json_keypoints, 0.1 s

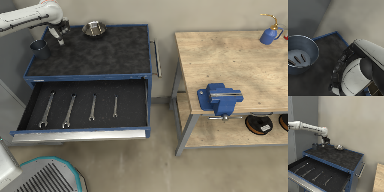R 723 314 146, 0 0 -100, 38 93 0, 1, tips 25 49 155, 26 81 157, 10 62 92, -14 58 82, -31 58 75. Camera 401 -651 839, 43 40 -81, 68 -73 0
{"arm": {"points": [723.2, 314.4, 265.9, 719.0, 304.3, 145.9, 727.0, 323.6, 145.9], "thumb": [24.9, 49.2, 154.6], "index": [25.7, 80.9, 156.6], "middle": [9.6, 62.1, 92.3], "ring": [-14.0, 58.2, 82.3], "little": [-30.5, 58.3, 74.8]}}

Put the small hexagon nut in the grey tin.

{"arm": {"points": [723.9, 314.8, 266.0, 719.6, 305.1, 146.1, 727.1, 323.6, 146.0], "thumb": [25.5, 56.0, 151.8], "index": [26.7, 74.2, 153.2], "middle": [9.6, 63.6, 89.7], "ring": [-14.7, 58.7, 81.0], "little": [-30.0, 58.6, 73.5]}}
